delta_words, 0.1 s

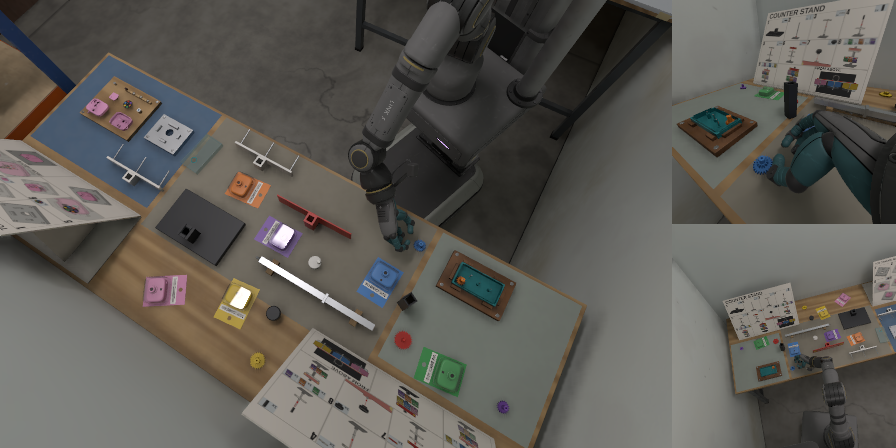R 149 803 239, 68 70 -23, -33 0 -94, 5, tips 15 26 90, 15 53 91, 5 36 62. Base. Camera 1640, -2 95 32, 100 2 0

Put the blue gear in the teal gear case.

R right 4 down 2 near 2 tipaway 0 open 1t500499500i499501500m499500500 B500500500
